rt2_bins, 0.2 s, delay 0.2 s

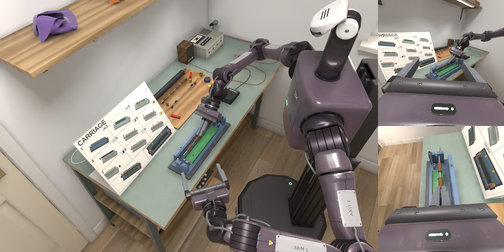R 480 -40 92, 35 68 -64, 89 -46 0, 3. L 443 276 269, 36 -93 -10, -93 -36 1, 110. Base. Camera 384 748 1032, 12 -66 -75, -99 -12 -5

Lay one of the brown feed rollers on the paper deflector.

0 128 128 120 128 128 128 255 128 128 128 128 128 128 0 128 128 128
